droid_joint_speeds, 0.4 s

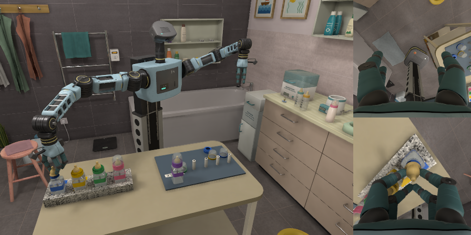R joints 67 107 -88 58 -73 77 -69, 186 -756 148, 0 0 -100, -95 -30 0, 21, tips 19 -17 130, 19 20 130, -19 7 131, -19 -4 130. L joints 130 70 -106 99 -73 109 -29, 428 363 369, 0 0 -100, 52 -86 0, 112, tips 19 66 131, 19 -66 131, -19 -66 131, -19 66 131. Torso joints 721. Base. Camera 1104 -968 757, -62 66 -42, 73 69 0

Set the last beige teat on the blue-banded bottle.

[-0.01, -0.02, -0.06, -0.01, 0.04, -0.05, -0.01, 0.95, 0.000, 0.000, 0.000, 0.000, 0.000, 0.000, 0.000, 0.000, 0.000, 0.000, 0.000, 0.000, 0.00, 0.00, 0.00, 0.00, 0.00, 0.00, 0.00, 0.00, 0.000, 0.000, 0.000, 0.000, 0.000, 0.000, 0.000, 0.000, 0.000, 0.000, 0.000, 0.000, 0.000, 0.000, 0.000, 0.000]
